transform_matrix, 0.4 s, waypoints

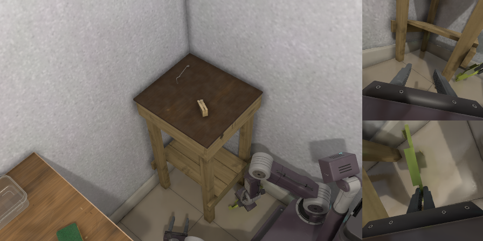R 393 -122 138, 31 -16 -94, -92 20 -34, 7. L 554 169 188, 51 -81 -31, -85 -53 0, 60. Camera -143 733 2053, 47 -43 -77, -74 -66 -8
right matrix: -0.245 -0.919 0.308 0.393 -0.966 0.203 -0.161 -0.122 0.086 -0.337 -0.938 0.138; gripper: 0.007
left matrix: 0.164 -0.847 0.506 0.554 -0.258 -0.532 -0.806 0.169 0.952 0.001 -0.306 0.188; gripper: 0.060

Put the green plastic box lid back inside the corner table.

right matrix: -0.246 -0.916 0.318 0.393 -0.966 0.203 -0.163 -0.113 0.084 -0.347 -0.934 0.172; gripper: 0.005
